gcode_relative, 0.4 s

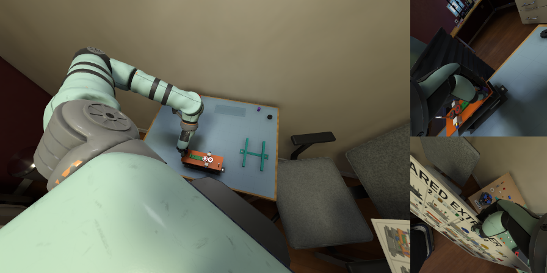R 253 -519 422, -29 41 -87, 50 -71 -50, 0, tips 11 33 103, 18 42 105, 4 43 104. L 206 284 103, -1 -1 -100, 94 35 -2, 7, tips 12 -28 104, 20 -46 105, 5 -48 105. Base. Head 39 58. Camera 78 42 674, 35 33 -87, 63 -77 -4

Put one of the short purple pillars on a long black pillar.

T2 G91 G1 X0.9 Y-0.1 Z2.8 A0.0 B0.0 C0.0 S12.9
T2 M100 (thumb) -1.0 10.9 2.2
T2 M100 (index) 0.9 -5.6 1.1
T2 M100 (middle) 0.0 -8.0 2.0
